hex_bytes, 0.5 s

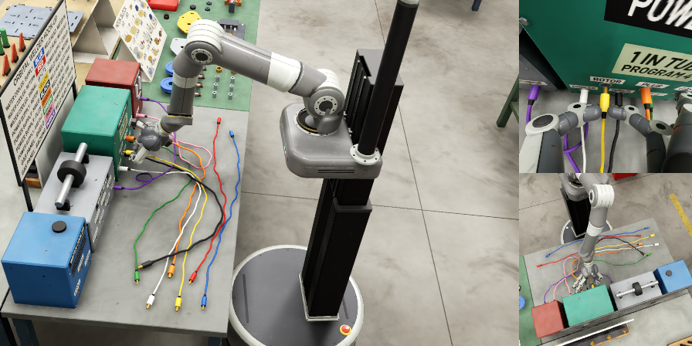R -330 1407 1601, -62 77 14, 5 -14 99, 8, tips 0 -18 158, 30 117 163, 0 13 162, -30 122 160. Base. Camera 1490, 6 67 74, 100 -9 0

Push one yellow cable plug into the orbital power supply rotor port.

88D7FB86B8017F37FDFFF800800800800800800800800800800800800800800800
